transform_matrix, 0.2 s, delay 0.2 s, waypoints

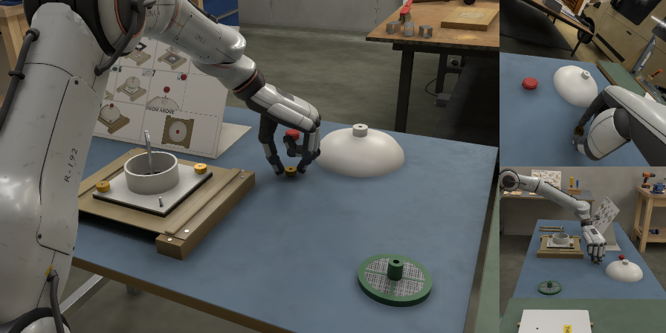R 772 24 24, 0 0 -100, 53 -85 0, 11, tips 21 43 176, 22 89 178, 9 62 106, -14 57 94, -30 56 85. Base. Camera -95 -347 526, 78 42 -47, 46 -89 -4
matrix: 0.850 0.527 -0.003 0.772 0.527 -0.850 -0.005 0.024 -0.005 0.003 -1.000 0.024; gripper: 0.011; thumb: 0.021 0.043 0.176; index: 0.022 0.089 0.178; middle: 0.009 0.062 0.106; ring: -0.014 0.057 0.094; little: -0.030 0.056 0.085
base: 0.000 0.000 0.000

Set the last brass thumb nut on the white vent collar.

matrix: 0.845 0.534 -0.008 0.772 0.534 -0.845 0.002 0.023 -0.006 -0.006 -1.000 0.024; gripper: 0.000; thumb: 0.022 0.048 0.175; index: 0.022 0.081 0.177; middle: 0.009 0.062 0.103; ring: -0.014 0.057 0.092; little: -0.030 0.056 0.083
base: 0.001 0.000 0.000
